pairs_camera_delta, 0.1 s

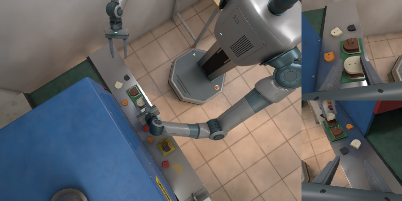R -199 -283 1039, -3 75 66, -100 -4 -1, 68. L -68 13 1076, -38 -51 77, 84 -54 6, 49. Base. Camera 1143, 1 -10 -100

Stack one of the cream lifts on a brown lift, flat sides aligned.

R: position x=+0 y=+0 z=+0 | L: position x=+0 y=+0 z=+7 rotation rx=+0.0 ry=+0.0 rz=+0.0 grip=-10 | base forward=+0 left=+0 turn_left=+0.0
